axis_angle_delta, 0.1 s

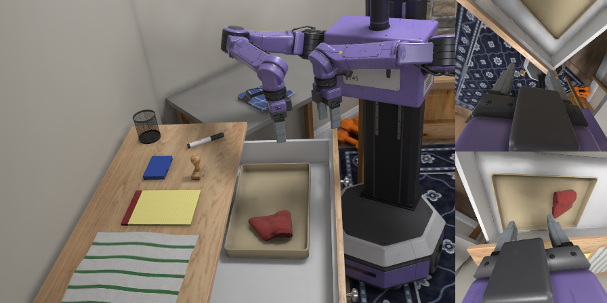R 507 -182 243, 11 8 -99, 78 61 14, 64. L 384 -69 248, 4 7 -100, -57 -82 -8, 65. Base. Camera 1593 501 1093, -63 -53 -57, -56 82 -14

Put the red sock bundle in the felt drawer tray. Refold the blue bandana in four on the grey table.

right position: -2.9 -1.4 -1.8; rotation: -0.12 0.09 0.99 16.9; gripper: 6.6
left position: -0.9 -5.3 -2.3; rotation: -0.14 -0.32 0.94 1.8
base: 0.0 0.0 0.0
